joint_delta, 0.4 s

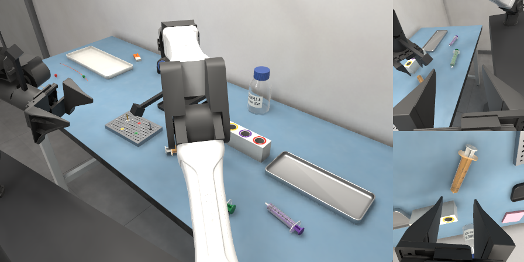R joints 41 57 36 74 105 71, 458 48 102, 32 -5 -94, 49 86 12, 50. L joints -12 -25 148 53 19 87, 242 159 229, 21 -92 -32, -98 -19 -12, 75. Camera -78 -363 586, 65 46 -60, 56 -83 -3

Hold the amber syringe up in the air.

R569581418523631524501
